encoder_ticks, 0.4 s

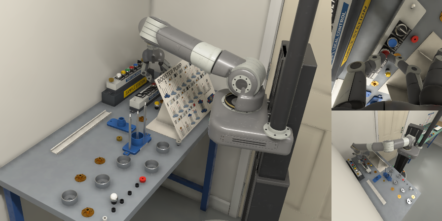R joints 14 76 -64 75 40 83 65, 488 -493 960, -8 -1 -100, -98 -19 8, 2, tips 0 -15 175, 30 123 159, 0 11 178, -30 124 157. Torso joints 893. Base. Camera 139 1292 1903, 13 -84 -53, -98 -19 6
2206,2908,1320,2904,2500,2989,2786,2,0,-15,175,30,123,159,0,11,178,-30,124,157,893,0,0,2048

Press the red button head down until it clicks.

2208,2922,1324,2899,2509,2977,2793,0,0,-2,170,30,123,158,0,-9,168,-30,123,158,893,0,0,2048
